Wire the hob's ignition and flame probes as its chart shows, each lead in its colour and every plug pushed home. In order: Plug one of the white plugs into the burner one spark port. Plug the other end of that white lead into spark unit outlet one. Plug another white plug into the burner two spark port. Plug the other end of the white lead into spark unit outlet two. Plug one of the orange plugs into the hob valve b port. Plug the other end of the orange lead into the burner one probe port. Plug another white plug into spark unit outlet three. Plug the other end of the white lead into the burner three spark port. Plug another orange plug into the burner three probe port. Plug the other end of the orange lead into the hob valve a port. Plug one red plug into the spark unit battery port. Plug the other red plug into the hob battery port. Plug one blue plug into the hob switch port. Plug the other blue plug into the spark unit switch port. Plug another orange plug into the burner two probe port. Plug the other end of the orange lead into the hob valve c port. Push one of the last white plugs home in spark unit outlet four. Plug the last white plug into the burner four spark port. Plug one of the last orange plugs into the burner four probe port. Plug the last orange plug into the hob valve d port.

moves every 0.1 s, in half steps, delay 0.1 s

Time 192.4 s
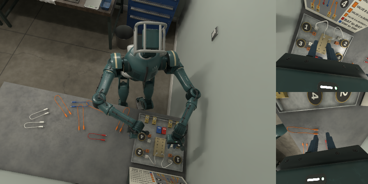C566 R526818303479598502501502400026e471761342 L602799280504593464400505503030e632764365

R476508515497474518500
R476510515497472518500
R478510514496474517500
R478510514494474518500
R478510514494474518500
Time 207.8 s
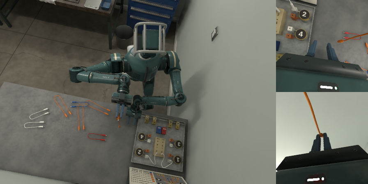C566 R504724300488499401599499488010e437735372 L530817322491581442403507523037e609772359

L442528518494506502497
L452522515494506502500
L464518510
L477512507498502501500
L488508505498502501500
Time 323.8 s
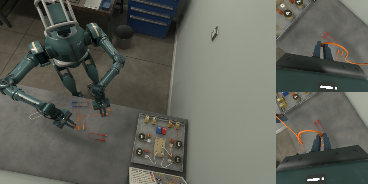C566 R437794303550584479457503410010e338750352 L483798331520583447404507474011e499768426

B517530500
B518531500
B519533500
B520535500
B521535501
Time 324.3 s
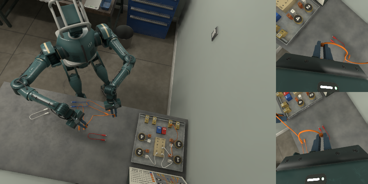C566 R456795304550584479457503410010e357750353 L502798332520583447404507474011e519768427

B521535501
B521537500
B522538500
B523539500
B523539500
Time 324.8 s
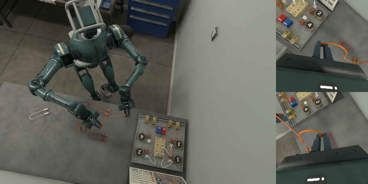C566 R480794305550584479458502409010e381750354 L526798333520583447404507474011e542768428

B523540500
B522539501
B523540501
B523539500
B523539500
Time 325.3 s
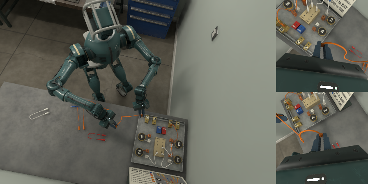C566 R506794306550584479458503409010e406750355 L552798334520583448404507473011e568768429

B522539500
B522538501
B522538501
B521537500
B521536500
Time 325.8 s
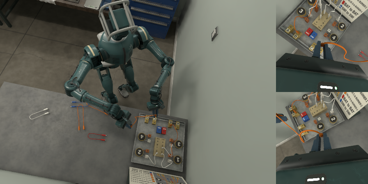C566 R531795307550584479458502409010e432750356 L577798335520583448404507473011e593768430

B520535500
B520534500
B519532500
B518531501
B517530501
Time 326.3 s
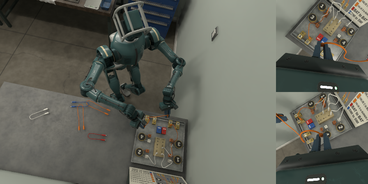C566 R553795308550584479458502409010e454750357 L599798336520583448404507473011e615768431

B517528500
B516526500
B514525500
B513523500
B512521500
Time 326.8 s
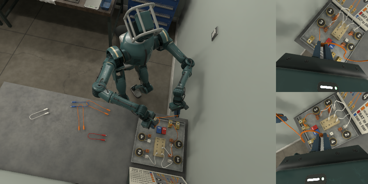C566 R571795309550584479458503409010e472750357 L617798337520583448404507473011e633768432

B511519500
B510517500
B508514500
B507512500
B506510500
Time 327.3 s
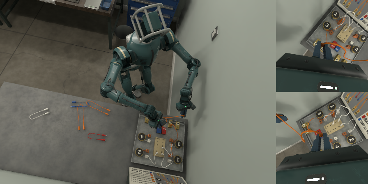C566 R583795310550584479458502409010e483750358 L629798338520583448404506473011e644768433

B504508500
B503505500
B502503500
hold
hold
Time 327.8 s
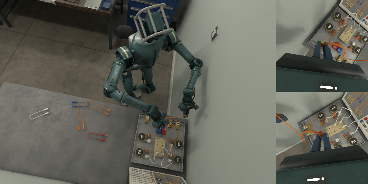C566 R587795310550584479458502409010e488750358 L633798338520583448404507473011e649768433

hold
hold
hold
L500506497
R502500499 L499516493500502500500
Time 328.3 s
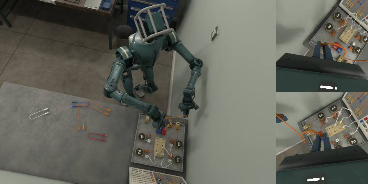C566 R587795310550584479458503409010e488750358 L633798338520583448404507473011e649768433

R504500499 L498526489500504500500
R506500498500502500500 L500534487500504500500
R507502496 L500542484500504500500
R509504495 L501548483500504500500
R509504495500502500500 L500552482500504500500
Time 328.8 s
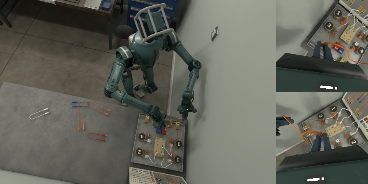C566 R589795309550584479457502410010e489750358 L633807334519583447403507476011e647772432

R509502495 L501550483500504500500
R510504497 L501552486
R512504495500502500500 L501554489498502501500
R512504495 L501552489
R512504495500502500500 L501554492e489518496
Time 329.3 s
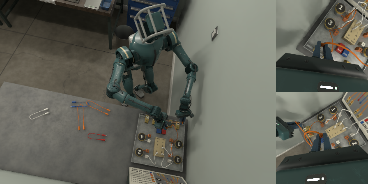C566 R592796308549584478456502410010e492750357 L634822330517583447402506479011e644780430

R510506494500502500500 L502554493
R510508494 L503552495
R512510495500502500500 L500548497
R512508495 L500540497
R507506496 L500530500
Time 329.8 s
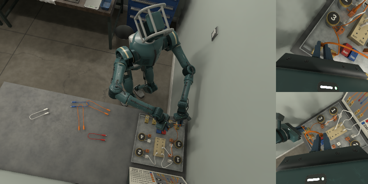C566 R595798306549584477454503411010e496750357 L634836329517583446402506479011e640786429

R505502496 L500518500
L500510500
R500500500
hold
R500500500
hold
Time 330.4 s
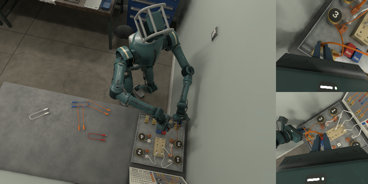C566 R596798306549584477454502411010e497751356 L634840328517583446402506479011e639789429

L500502500
hold
L500502500
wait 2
L500504500
L500508500
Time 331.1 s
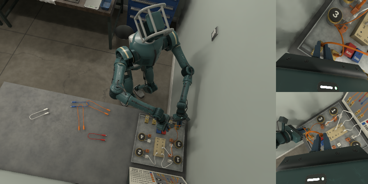C566 R596798306549584477454502411010e497751356 L634840328517583446402506479011e639789429

L500512500
L500514500
L500516500
L500516500
L500516500
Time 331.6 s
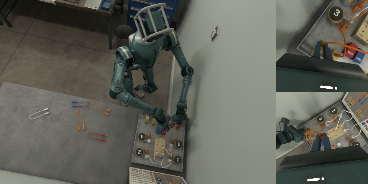C566 R596798306549584477454502411010e497751356 L634842329517582446402506479011e639790429

L500518500
L500520500503500500500
L500520500
L500518500
L500520500
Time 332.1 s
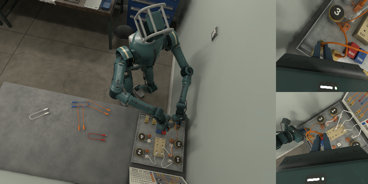C566 R595798306549584477454502411010e497751356 L634843329517583446402507479011e638791429

L500522500
hold
L500524500
L500526500
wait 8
L502516499
L502506499
L502504499
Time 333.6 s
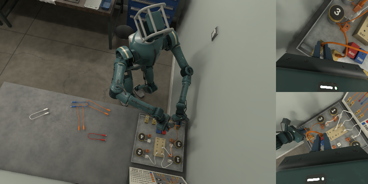C566 R595798306549584477454502411010e497751356 L634843329517583446402507479011e638791429

hold
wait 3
L500502500
L500500500
hold
hold
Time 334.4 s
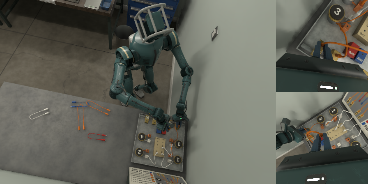C566 R596798306549584477454502411010e497751356 L634843328517583447402506479011e638791429

hold
hold
hold
L500498500
hold
L500496500
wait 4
L500498500500500500515
L500500500500500500514
L500500500
hold
hold
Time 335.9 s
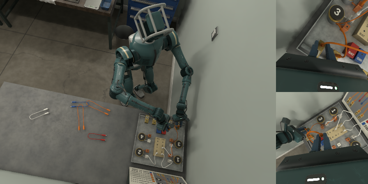C566 R596798306549584477454502411010e497751356 L634843328517583447402506479025e638790429

hold
hold
L500494506
L498486513
L499476520503500500500
L497470524504500502500
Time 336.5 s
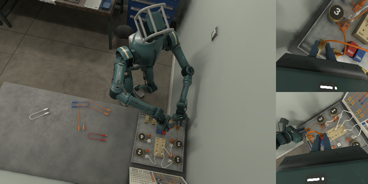C566 R596798306549584477454502411010e497751356 L634841330517583447402506479025e640790430

L492460528504500502500
L489452530507500502500
R502498499 L487450527510500502500
R506496498500502500500 L484448524508500501504
R507494496 L481448524507500502500
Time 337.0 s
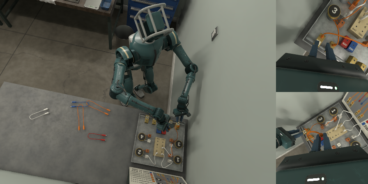C566 R596798305549584477454503411010e497751356 L631829338515587452402506479025e646785433

R510492497 L480448523508500503500
R512492495500502500500 L477448522510500502500e502466496
R512494495 L473450521508502501500
R516496497500502500500 L468456525507502502500
R521498497 L464462528507500502500
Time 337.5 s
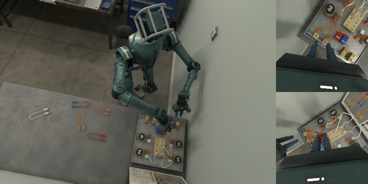C566 R599796304549584476453503412010e501750356 L625815344514590459402506481029e647777432

R529502496500502500500 L459470530
R536504496 L454474529504500502500
R541506496500502500500 L451478529504500502500
R546508495500504500500 L447482527504500502500
R547512494 L446486526504500502500
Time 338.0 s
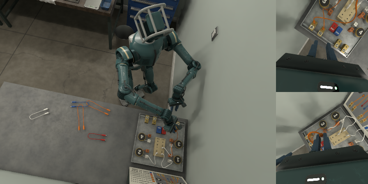C566 R608797303548584476451503413010e510751356 L612807352513592462402506481029e646774431

R547514494 L447486527503500500504e488482489
R547516494497502500500e556508510 L447486527503500500500
R549516495497504500500 L447486527503500500497
R546522495500504500500 L447484530
R540532494500506500500 L451486532
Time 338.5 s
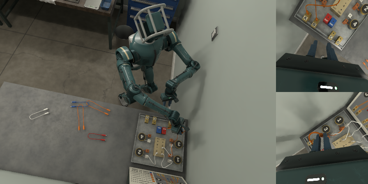C566 R621802301547584474449502414010e525754359 L598803360513593465402506480030e642770428

R532540494499506498500 L460488527
R523550496499506498500 L467488523
R517558498500506500500 L474490519
R514560498500506500500 L480494517
R507558496500506500500 L488496510
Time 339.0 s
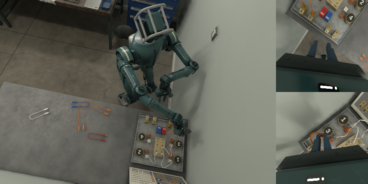C566 R629815300546584472444502417010e536762361 L588799366512593465402506481030e639768426

R497556497500506500500e503520500 L492498507
R478548495500506500500
R458536491499504498500
R448532489499504498500
R450534488
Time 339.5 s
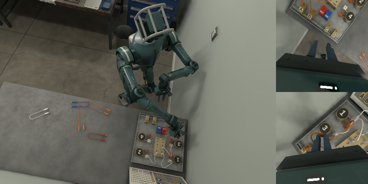C566 R623828298545584468440502420010e533766360 L587799368512593465402506481030e638768426

R468542491
R483552493501500502500
R495550494e510524502
R502544496
R503532497
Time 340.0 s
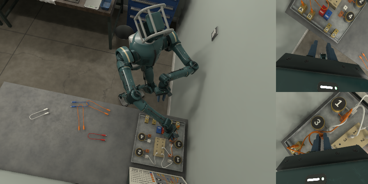C566 R617840296544584468439502421010e528771358 L587799368512593465402506481030e638768426

R503522500
R503510500
R501504502
hold
hold
R500502500
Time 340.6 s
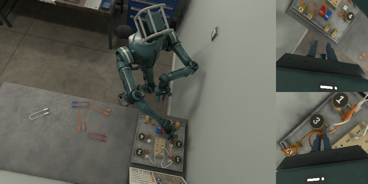C566 R617845296544584468439502421010e529775358 L587799368512593465402506481030e638768426

R500504500
R500504500
hold
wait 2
R500506500
R500512500
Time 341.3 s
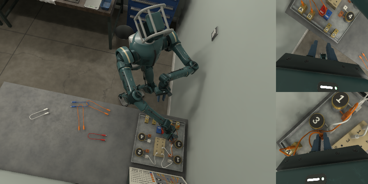C566 R617845296544584468439502421010e530776358 L587799368512593465402506481030e638768426

R500514500
R500514500
R500516500
R500518500
R500518500
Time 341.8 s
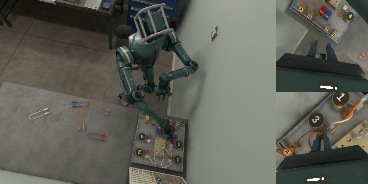C566 R617847296544584468439502421010e530777359 L586799368512593465402506481030e638768426

R500520500
R500522500
R500520500
R500520500
R500522500
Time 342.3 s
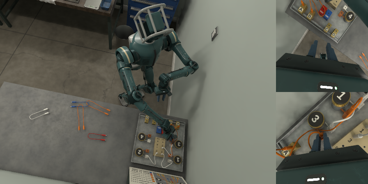C566 R617849296545584468439502421010e530778359 L586799368512593465402506481030e638768426

R500524500
hold
R500526500
hold
R500528500
L502502496501500502500
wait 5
R500518500
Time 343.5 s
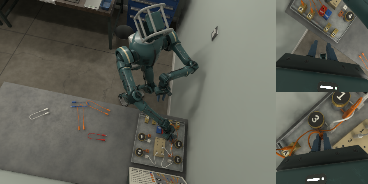C566 R617849296545583468439502421010e530778359 L586799368512593465402505481030e638768426

R500508500
R500506500
hold
hold
hold
R500504500
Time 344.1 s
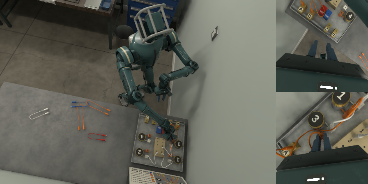C566 R617849296544584468439502421010e530778359 L587799368512593465402505481030e638768426

R500502500
R500500500
L500500500
hold
hold
hold
hold
R500498500
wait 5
R500498500500500500514
R500500500
hold
hold
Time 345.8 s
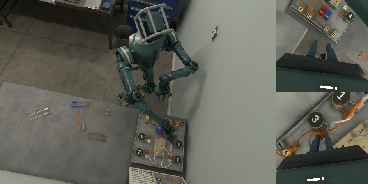C566 R617848296544584468439502421023e530778359 L587799368512593465402505481030e638768426

hold
hold
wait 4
R491486508
R482468516
R470446523
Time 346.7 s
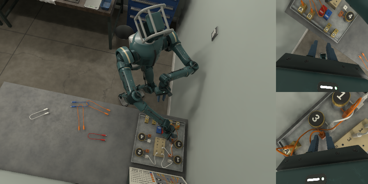C566 R616846297544584468439502421024e529776358 L587799368512593465402505481030e638768426

R464432528e440436486
R463422527503504503500
R467422526505508503500
R474438519507506505500e476454502
R484456512504504505500
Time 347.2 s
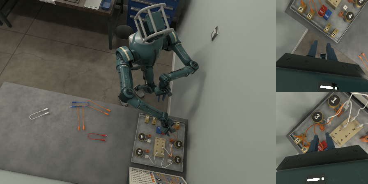C566 R607828304542585468436503423024e515761355 L586799368512593465402505481030e638768426

R494478505503504503500
hold
R500500500
hold
R500500500500500500503
R497504500
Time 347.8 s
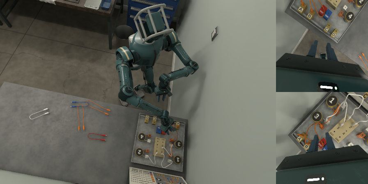C566 R605823305539587469434503424024e513756356 L587799368512593465402505481030e638768426

R493510501500500500492
R487518503
R484522503500498500490
R484528503
R483534504501500502496
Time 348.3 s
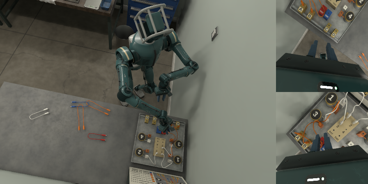C566 R603827306540587469435503424013e511757355 L587799368512593465402505481030e638768426

R483538504
R488538505
R495538504
R500540503
R501538502e510512499
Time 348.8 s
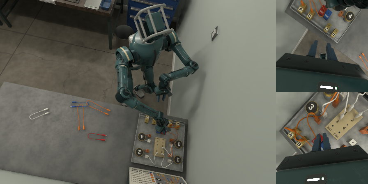C566 R599837307539587470435503424008e509762354 L586799368512593465402505481030e638768426

R501540502498500501503
R501534502500500500503
R501530502500500500497
R503520500
R503514500
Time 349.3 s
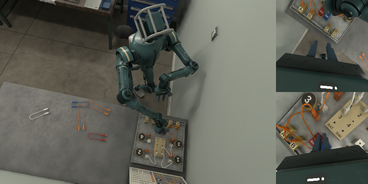C566 R599847307539587469435502424003e511766354 L587799368512593465402505481030e638768426

R501508502
hold
R500500500
hold
hold
R503500503
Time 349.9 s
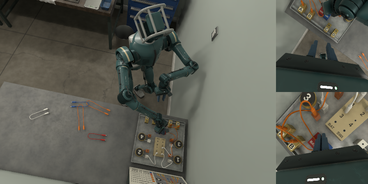C566 R600849307539587469435502424002e512767354 L587799368512593465402505481030e638768426

R507500505
R510500505
R510500505
R510498505
R510498505
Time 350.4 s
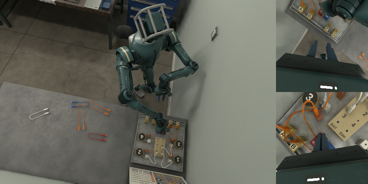C566 R602849309539587469435502424002e513767354 L587799368512593465402505481030e638768426

R511500506
R511500506
R510500505
R510500505
R511500506
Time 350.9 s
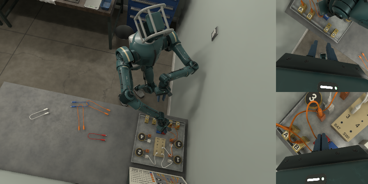C566 R605849310539587469435502424002e516767355 L587799368512593465402505481030e638768426

R511498506
R510498505
R510500505e510496502
R510500505
R511498504
